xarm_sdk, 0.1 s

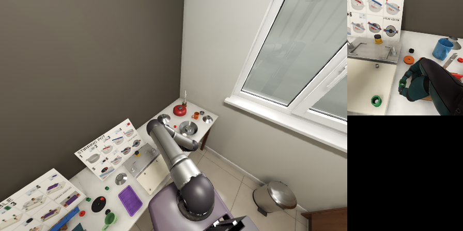R 429 -74 70, -10 49 -87, 98 20 0, 6, tips 15 31 124, 16 61 126, 6 44 68, -10 40 59, -21 39 54. Base. Camera 16 116 988, 63 -32 -71, -46 -89 0
arm.set_servo_cartesian([428.6, -73.6, 70.1, 179.8, -29.8, 101.6])
arm.set_gripper_position(55)
arm.move_thumb(15.0, 31.2, 124.0)
arm.move_index(16.0, 61.0, 125.6)
arm.move_middle(6.3, 43.7, 67.5)
arm.move_ring(-9.9, 39.8, 59.1)
arm.move_little(-21.2, 39.3, 53.8)
base.move(0.0, 0.0, 0.0)

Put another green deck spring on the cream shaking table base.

arm.set_servo_cartesian([442.7, -28.3, 100.9, 179.9, -29.8, 86.5])
arm.set_gripper_position(0)
arm.move_thumb(16.5, 42.5, 120.5)
arm.move_index(17.5, 49.5, 121.7)
arm.move_middle(6.3, 43.7, 64.8)
arm.move_ring(-10.0, 40.4, 57.9)
arm.move_little(-21.2, 40.3, 52.0)
